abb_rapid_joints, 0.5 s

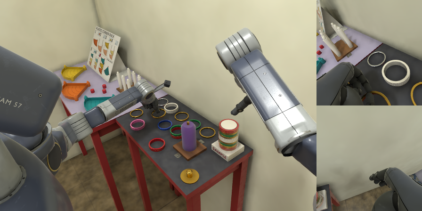R joints 16 105 -71 75 70 -105 111, 573 -53 319, 11 36 -93, 63 -75 -21, 96, tips 15 -12 123, 21 106 124, 4 106 125, -13 107 122, -28 104 102. L joints 49 66 -69 53 28 -64 75, 653 495 40, 22 -10 -97, -43 -90 0, 0, tips 17 -36 106, 19 -52 108, 7 -43 69, -10 -40 61, -21 -39 55. Torso joints 581. Base. Camera 80 -298 718, 49 67 -55, 75 -65 -12
T_ROB_R: MoveAbsJ [16.3,105.5,-71.2,74.6,70.2,-105.2,111.1], vmax, fine, tool0;
T_ROB_R: g_MoveTo 96.0;
T_ROB_R: Set_thumb [14.9,-12.0,123.1];
T_ROB_R: Set_index [21.1,105.6,124.2];
T_ROB_R: Set_middle [3.9,106.3,125.3];
T_ROB_R: Set_ring [-12.5,106.7,121.6];
T_ROB_R: Set_little [-28.2,104.4,102.2];
T_ROB_L: MoveAbsJ [49.2,66.1,-68.6,52.6,28.3,-64.4,74.7], vmax, fine, tool0;
T_ROB_L: g_MoveTo 0.0;
T_ROB_L: Set_thumb [17.3,-36.5,106.0];
T_ROB_L: Set_index [19.0,-52.2,108.1];
T_ROB_L: Set_middle [6.8,-43.4,69.2];
T_ROB_L: Set_ring [-9.7,-39.7,61.0];
T_ROB_L: Set_little [-21.1,-39.0,55.0];
Set_torso [581.1];
Set_base [0.0,0.0,0.0];

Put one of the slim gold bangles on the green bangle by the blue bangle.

T_ROB_R: MoveAbsJ [16.2,105.5,-71.2,74.5,70.2,-105.2,111.0], vmax, fine, tool0;
T_ROB_L: MoveAbsJ [45.6,62.7,-71.4,66.5,23.6,-74.8,85.2], vmax, fine, tool0;
T_ROB_L: Set_thumb [18.3,-40.5,104.1];
T_ROB_L: Set_index [20.1,-48.1,105.2];
T_ROB_L: Set_middle [6.8,-44.5,64.4];
T_ROB_L: Set_ring [-9.7,-41.4,58.0];
T_ROB_L: Set_little [-21.2,-40.9,52.1];
